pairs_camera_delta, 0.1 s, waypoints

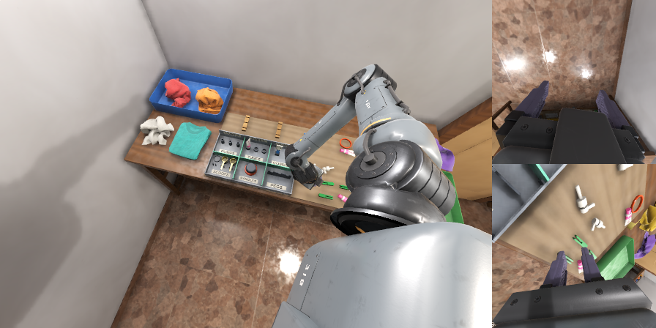R 324 75 871, 50 21 84, 56 -81 -14, 30. L -316 632 531, 0 43 90, -87 -44 21, 94. Base. Camera 930, 0 -43 -90

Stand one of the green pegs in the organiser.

R: position x=+46 y=+40 z=+1 rotation rx=-23.2 ry=-1.1 rz=-14.3 | L: position x=+0 y=+0 z=+0 rotation rx=-0.2 ry=+0.1 rz=+0.2 | base forward=+0 left=+0 turn_left=+0.0
